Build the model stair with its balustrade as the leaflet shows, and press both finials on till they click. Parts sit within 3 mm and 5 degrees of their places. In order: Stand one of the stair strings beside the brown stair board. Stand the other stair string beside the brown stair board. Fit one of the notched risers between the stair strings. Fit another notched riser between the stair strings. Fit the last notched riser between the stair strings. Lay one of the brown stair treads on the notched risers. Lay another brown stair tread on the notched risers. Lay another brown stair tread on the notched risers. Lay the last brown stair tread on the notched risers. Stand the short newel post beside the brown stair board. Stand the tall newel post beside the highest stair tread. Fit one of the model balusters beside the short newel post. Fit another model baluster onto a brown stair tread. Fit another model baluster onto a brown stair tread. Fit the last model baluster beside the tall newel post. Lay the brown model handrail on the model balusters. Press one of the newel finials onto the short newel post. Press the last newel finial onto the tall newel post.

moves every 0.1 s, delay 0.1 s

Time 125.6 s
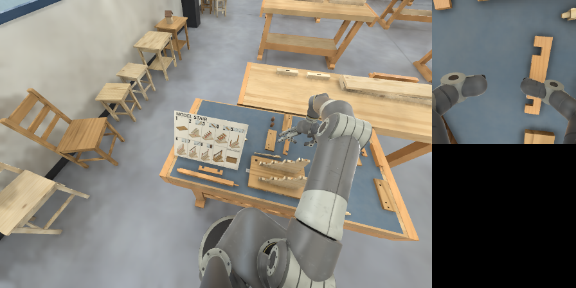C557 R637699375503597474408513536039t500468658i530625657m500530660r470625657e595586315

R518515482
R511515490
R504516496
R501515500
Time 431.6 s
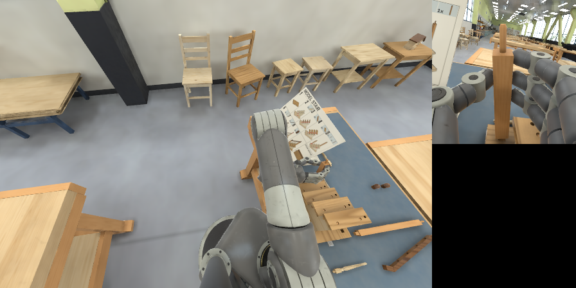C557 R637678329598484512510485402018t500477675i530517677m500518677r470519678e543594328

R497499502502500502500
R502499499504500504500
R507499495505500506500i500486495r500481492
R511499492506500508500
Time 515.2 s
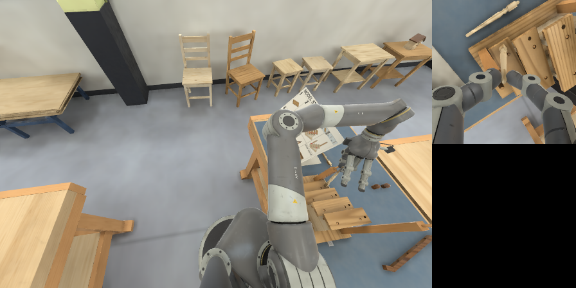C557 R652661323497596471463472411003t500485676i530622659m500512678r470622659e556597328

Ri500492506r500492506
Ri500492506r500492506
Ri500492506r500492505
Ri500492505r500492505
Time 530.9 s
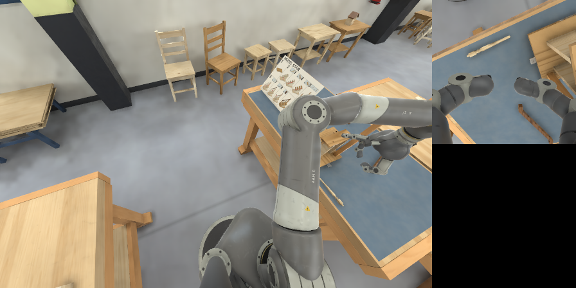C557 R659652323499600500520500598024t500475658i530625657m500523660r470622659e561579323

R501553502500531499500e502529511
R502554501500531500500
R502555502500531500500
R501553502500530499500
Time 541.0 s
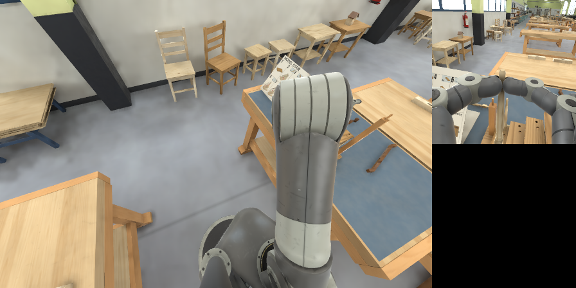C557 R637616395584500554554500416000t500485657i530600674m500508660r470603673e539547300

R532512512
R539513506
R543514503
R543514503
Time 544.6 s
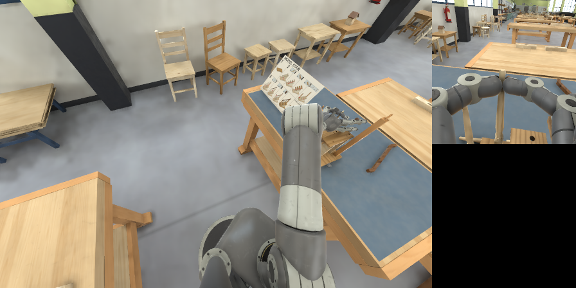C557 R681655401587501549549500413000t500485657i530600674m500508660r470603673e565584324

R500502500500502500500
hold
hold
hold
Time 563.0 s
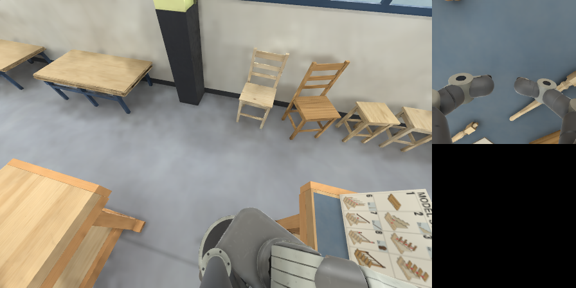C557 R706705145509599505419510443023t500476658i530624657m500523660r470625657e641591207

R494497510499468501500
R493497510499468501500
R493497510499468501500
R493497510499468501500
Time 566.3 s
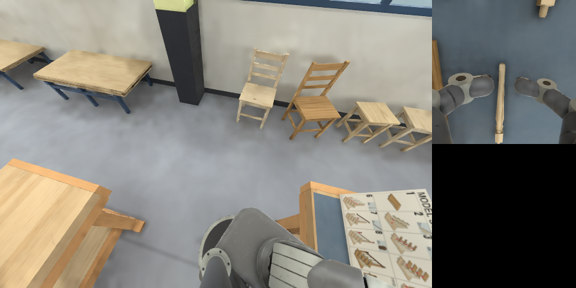C557 R690713163500600500598500481023t500476658i530624657m500523660r470625657e632573202

R500511500
R500507500
R500504500
hold
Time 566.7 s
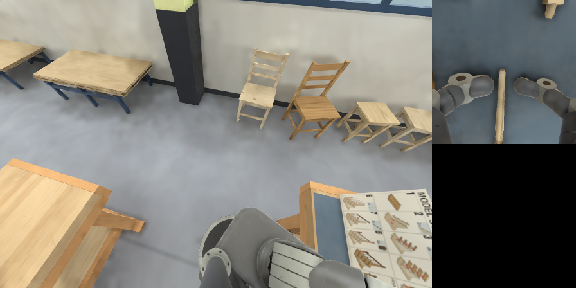C557 R690716163500600500598500481023t500476658i530624657m500522660r470625657e633576201

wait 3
Rt500499501
hold
R500500500t500506501m500496501
Rt500505500
Rt500505500m500495500
Rt500504500m500495500
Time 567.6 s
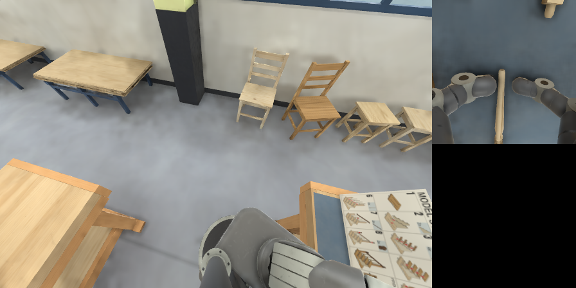C557 R690716163500600500598500481016t500480658i530624657m500519660r470625657e633576201

Rm500495500
R499501501t500503500m500495500
Rt500503500m500495500
Rt500504500m500495500
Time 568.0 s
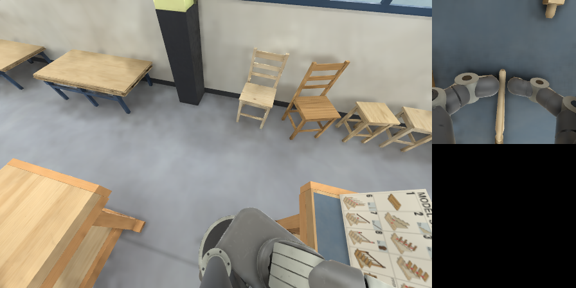C557 R690716163500600500598500481007t500483658i530624657m500513660r470625657e633576201

Rt500504500m500495500
R500500500t500504500m500495500
Rt500500499m500499499
R500501500t500501498i500497503m500497497r500496503
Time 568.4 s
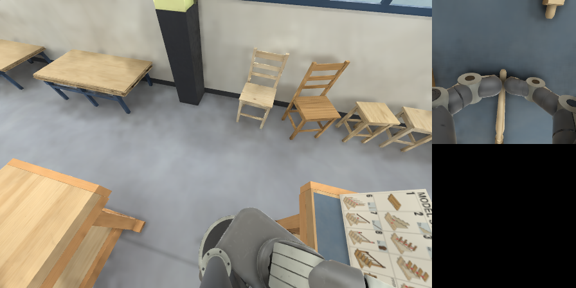C557 R690716163500600500598500481001t500485658i530624657m500510661r470625657e633575201

Ri500493506m500496497r500493506
Rt500503499i500493506m500495498r500493506
Ri500492506r500492506
Ri500492506r500492506
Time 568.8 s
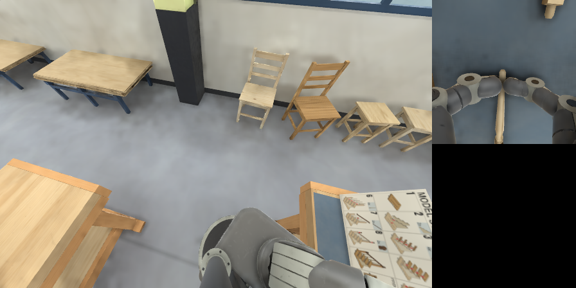C557 R690716163500600500598500481000t500485657i530619662m500509659r470619662e633575201

Ri500492506r500492506
Ri500492506m500496498r500492506
Rt500503499i500492505
Ri500492505r500492505
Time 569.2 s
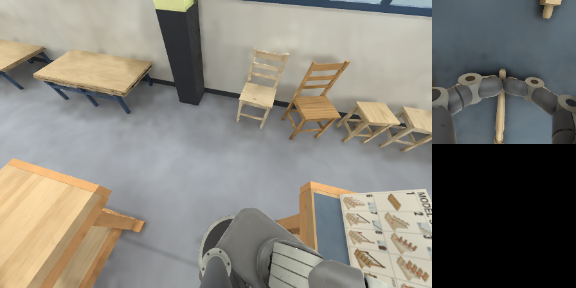C557 R691715163501600499598499481000t500486658i530615665m500509660r470615665e633575201

Ri500492505r500492505
R499499500500500501500i500492505m500495498r500492505
R498498501
R498497501501500502500i500492505r500492505
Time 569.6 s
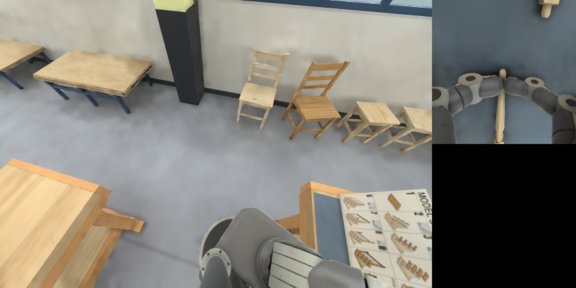C557 R690715163502600499598498481000t500486658i530609668m500509660r470609669e632574201

R499495501i500492505r500493504
R500490500
R500483500t500503498i500495503r500495503
R500479500
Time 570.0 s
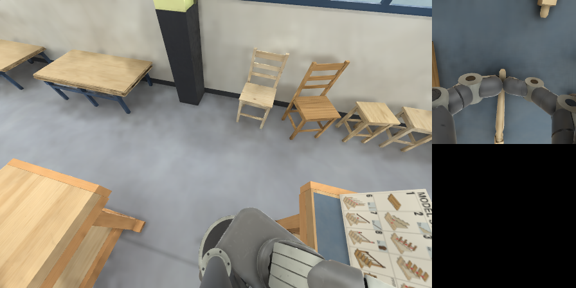C557 R690710163501600500598499481000t500486658i530602673m500508660r470602673e631571202

R500479500
R500484500
hold
R500499500
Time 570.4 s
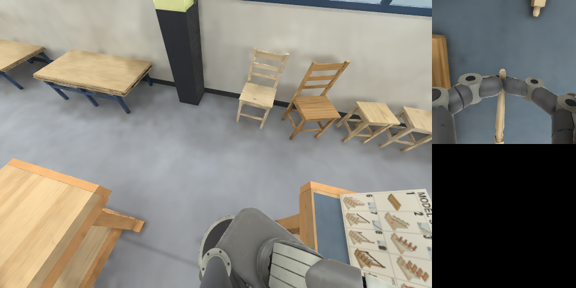C557 R690703163501600500598499481000t500486658i530601674m500508660r470601674e629567203

hold
hold
hold
R501498497
R503496495
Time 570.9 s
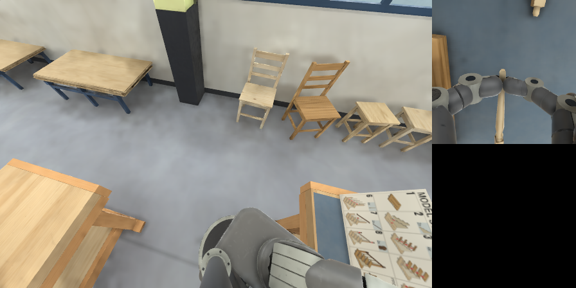C557 R690703163500600500598500481000t500486658i530601674m500508660r470601674e629568203

R504491493
R503486492
R503477492
R502470493
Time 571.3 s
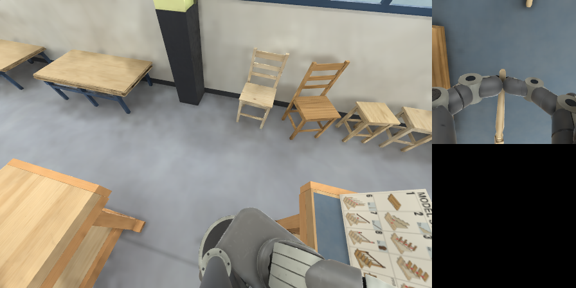C557 R692697160501600500598499481000t500486658i530601674m500508660r470601674e628566203

R500461496
R497454500
R496449502500500501500
R495448502
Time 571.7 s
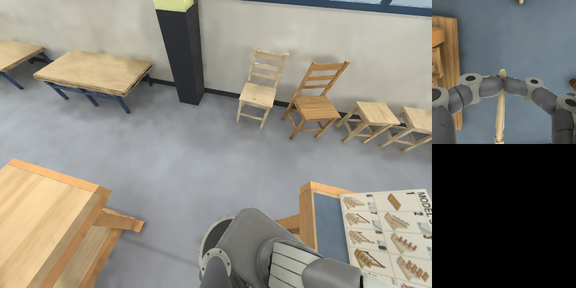C557 R691677159501600500598499481000t500486658i530601674m500508660r470601674e621556206

R496447502
R496447503
R496447502
R496448502
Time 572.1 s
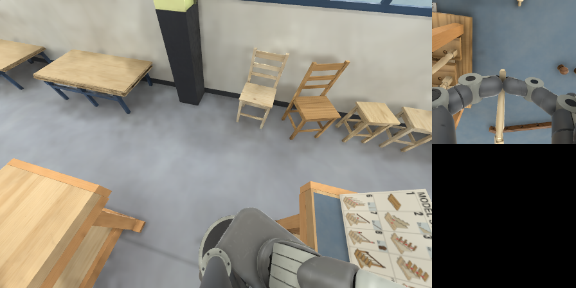C557 R689654160501600500598499481000t500486658i530601674m500508660r470601674e613546210

R496451502
R497452503
R497451503
R496449502
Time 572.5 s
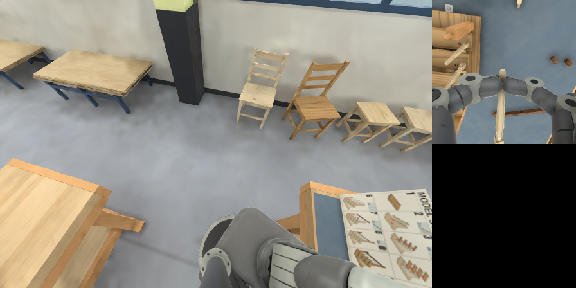C557 R688632161501600500598499481000t500486658i530601674m500509660r470601674e606540213

R495448502
R496448502
R495450503
R493452504
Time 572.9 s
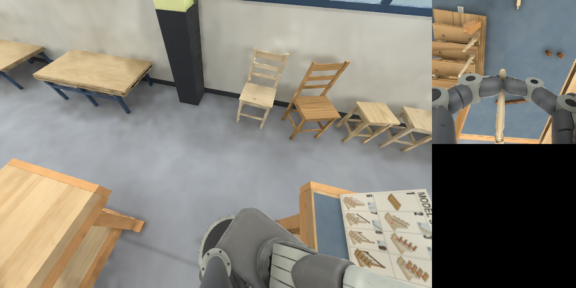C557 R685609162501600500598499481000t500486658i530601674m500509660r470601674e601536215

R486460508
R479469511
R473480515
R470488517
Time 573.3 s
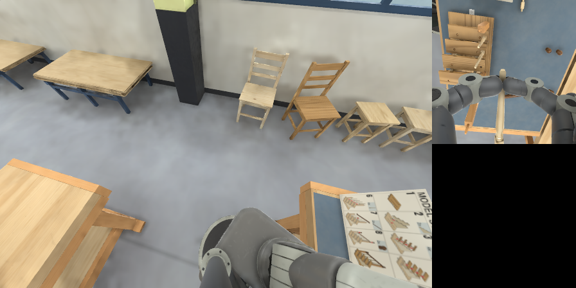C557 R677595167501600500598499481000t500486658i530601674m500509660r470601674e592531219

R470495517
R471498515
R479500511
R487500507
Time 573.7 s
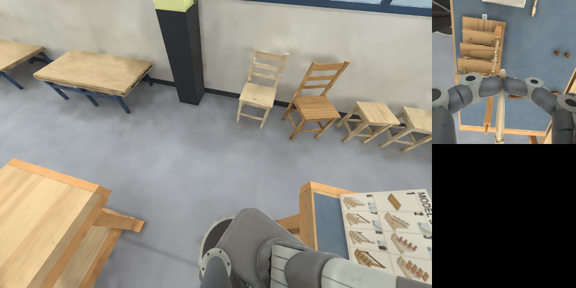C557 R665593173501600500598499481000t500486658i530601674m500509660r470601674e580525224

R495500503
R499500501
hold
hold
B498500497
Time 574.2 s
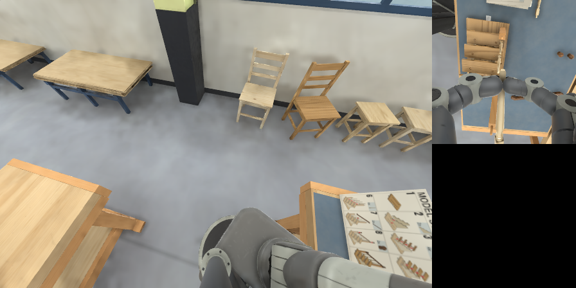C557 R663593174500600500598500481000t500486658i530601674m500509660r470601674e578524224

B491500490
B482500479
R498500497 B473501467
R498500497501500500500 B464501456
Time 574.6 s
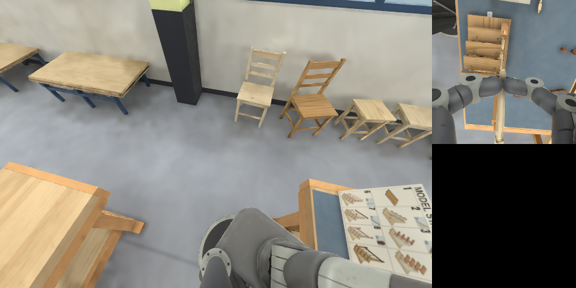C557 R663593174500600499598500481000t500486658i530601674m500509660r470601674e577525222

B457502449
B450503440
R498499498 B444503434
R498499498 B440504430
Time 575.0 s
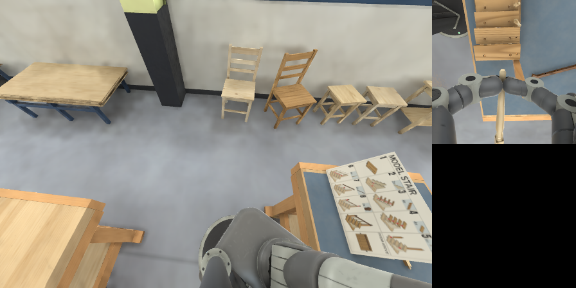C557 R663594174499600500598501481000t500486658i530601674m500509660r470601674e576525220

B438504425
B436505424
B436505425
B437504427
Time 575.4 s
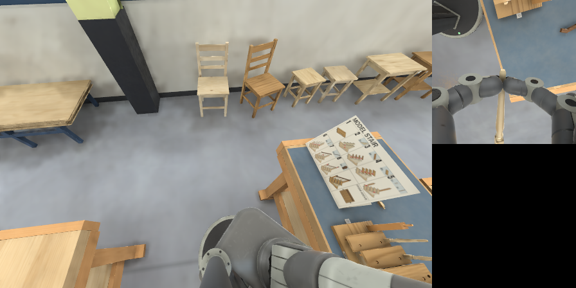C557 R663594173499600500598501481000t500486658i530601674m500509660r470601674e576525220

B440504431
B444504433
B450503440
B456503450
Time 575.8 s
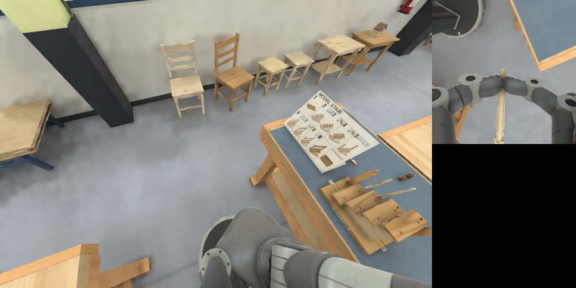C557 R663594174500600501598501481000t500486658i530601674m500509660r470601674e577525221

R500500503499500500500 B464502458
B472502468
B481501479
R502500502 B490501490
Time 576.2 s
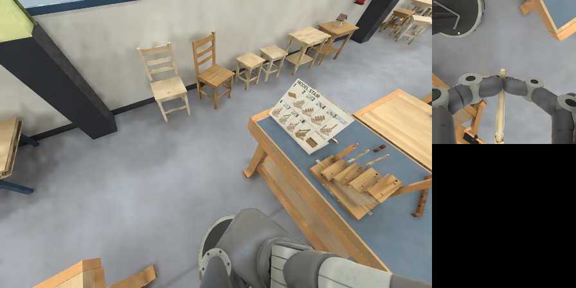C557 R663593174500600500598500481000t500486658i530601674m500509660r470601674e578525224

R502500503
hold
hold
hold
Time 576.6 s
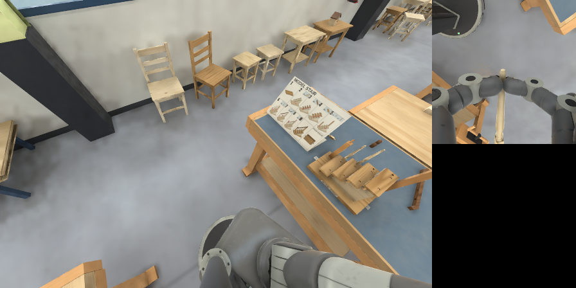C557 R663594174500600500598500481000t500486658i530601674m500509660r470601674e578525224

R505500502499500499500 B500500500
R512499507499500498500
R521499513498500496500
R528498516498501494500
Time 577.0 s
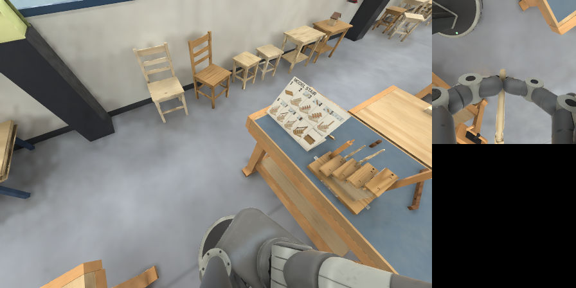C557 R667593176502600499598498481000t500486658i530601674m500509660r470601674e580525225

R537496524498502491500
R544495531497502489500
R547494537498503487500
R547494541500503486500
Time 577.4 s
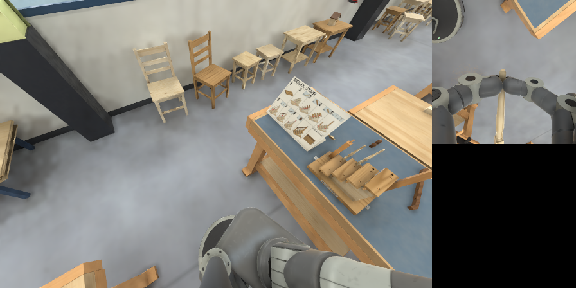C557 R685592187515599495596484478000t500486658i530601674m500509660r470601674e583526228

R543495543501504486500
R540497545502505486500
R536500546504505486500
R532504545505505486500
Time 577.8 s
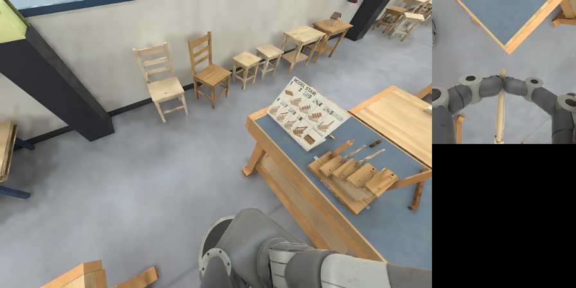C557 R704590207534594495590467471000t500486658i530601674m500509660r470601674e584526232

R529509548506505486500
R528513553507506486500
R526516556509507485500
R523516558511508484500
